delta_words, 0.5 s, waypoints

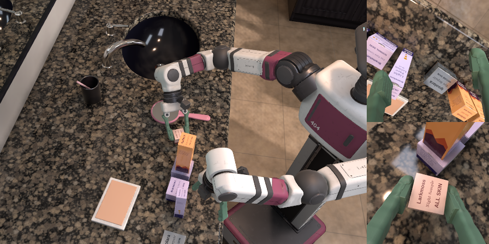R 57 1060 723, 20 73 -65, -96 1 -28, 38. L 141 965 435, 0 100 0, 62 0 -79, 100. Camera 1148, 6 80 59, 100 -7 0

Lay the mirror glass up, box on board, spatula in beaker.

R left 107 up 6 near 85 tipaway 3 cw 24 close 5 L right 0
